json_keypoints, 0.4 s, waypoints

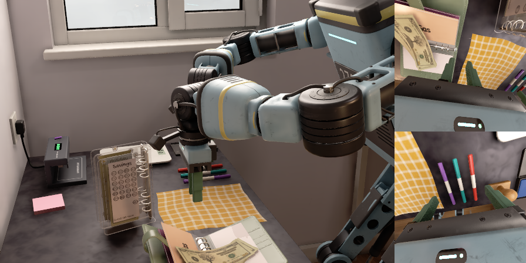R 484 -154 79, 0 0 -100, 15 -99 0, 110. L 537 185 114, 0 -2 -100, 13 -99 2, 28. Base. Camera 600 1080 561, -7 -94 -32, -100 9 -2
{"right": {"points": [484.5, -153.9, 199.2, 474.6, -89.7, 79.1, 494.4, -218.2, 79.2]}, "left": {"points": [536.9, 186.6, 234.4, 540.3, 161.0, 114.8, 533.8, 208.4, 114.1]}, "base": [0.0, 0.0, 0.000]}

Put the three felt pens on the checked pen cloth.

{"right": {"points": [484.2, -154.8, 170.7, 473.3, -91.3, 50.4, 495.4, -219.4, 51.0]}, "left": {"points": [550.1, 183.6, 217.0, 554.2, 158.5, 97.3, 547.8, 205.9, 96.7]}, "base": [0.1, -0.1, 0.000]}
